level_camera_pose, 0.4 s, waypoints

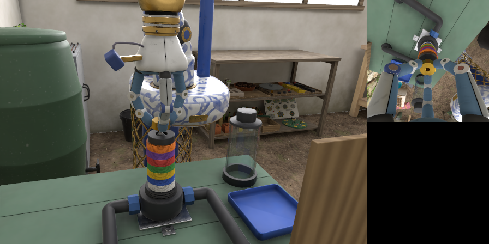R -36 184 473, -1 100 0, -25 0 97, 26, tips 0 -21 146, 17 10 145, -19 10 145. Base. Camera 386, 1 37 93, 100 -3 0
R491546368499600500475500597026t500500500i500500500m500500500 B500500500

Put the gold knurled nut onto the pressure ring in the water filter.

R491546368499600500475500597011t500519490i479487487m523486485
